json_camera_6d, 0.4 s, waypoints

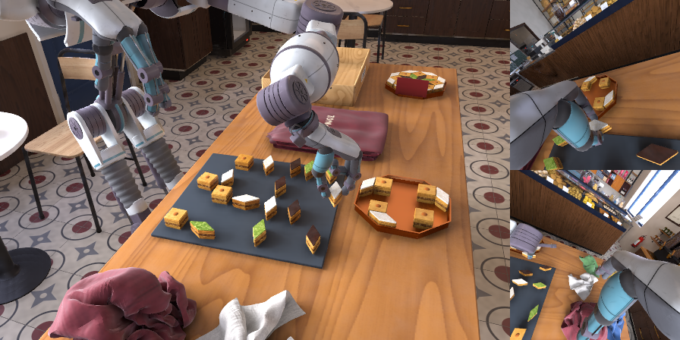R -199 -126 668, 5 84 54, 79 30 -53, 119, tips 21 -14 152, 30 130 154, 6 130 155. L 185 43 962, 5 84 54, -98 15 -15, 12, tips 21 -34 153, 23 -78 155, 9 -55 83. Base. Camera 652, -5 -84 -54
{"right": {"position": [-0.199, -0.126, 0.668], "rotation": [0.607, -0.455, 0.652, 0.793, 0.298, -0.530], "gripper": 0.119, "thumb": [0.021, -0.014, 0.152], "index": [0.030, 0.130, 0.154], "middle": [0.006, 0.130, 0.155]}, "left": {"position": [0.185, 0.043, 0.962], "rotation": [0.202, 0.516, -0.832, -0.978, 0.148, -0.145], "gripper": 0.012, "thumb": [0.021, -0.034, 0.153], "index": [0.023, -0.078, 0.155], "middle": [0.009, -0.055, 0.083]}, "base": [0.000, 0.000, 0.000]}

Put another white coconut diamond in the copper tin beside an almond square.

{"right": {"position": [-0.198, -0.127, 0.668], "rotation": [0.607, -0.454, 0.652, 0.793, 0.299, -0.531], "gripper": 0.119, "thumb": [0.021, -0.014, 0.152], "index": [0.030, 0.130, 0.154], "middle": [0.006, 0.130, 0.155]}, "left": {"position": [0.252, 0.034, 0.987], "rotation": [0.379, 0.484, -0.789, -0.924, 0.247, -0.292], "gripper": 0.000, "thumb": [0.022, -0.042, 0.152], "index": [0.024, -0.071, 0.153], "middle": [0.009, -0.056, 0.081]}, "base": [0.000, 0.000, 0.000]}
